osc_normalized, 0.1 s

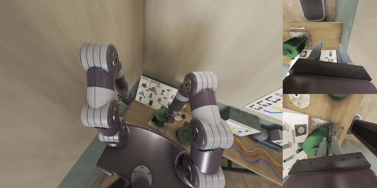R 325 -64 192, 0 0 -100, -94 -34 0, 16. L 284 264 298, 0 0 -100, 28 96 0, 50. Base. Camera 8 29 948, 52 22 -83, 38 -92 0

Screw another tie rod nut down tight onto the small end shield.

[0.001, -0.005, 0.001, 0.001, 0.000, 0.348, 0.65, 0.000, 0.000, 0.000, 0.000, 0.000, 0.000, -0.07, 0.000, 0.000, 0.000]
